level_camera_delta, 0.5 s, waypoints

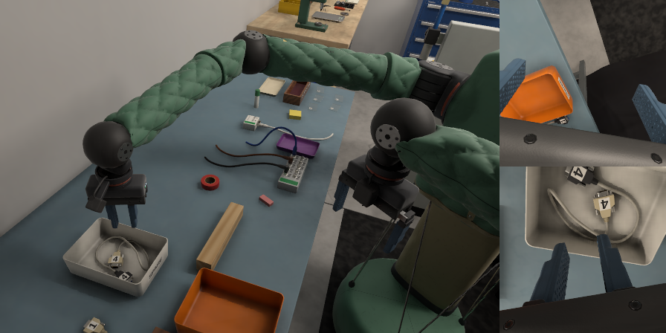R -236 592 532, 0 100 0, -99 0 -11, 30. L 247 458 436, 0 100 0, 59 0 -81, 110. Camera 1535, 5 61 79, 100 -8 0

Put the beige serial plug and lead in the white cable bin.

R582448560500448500500 L500499501
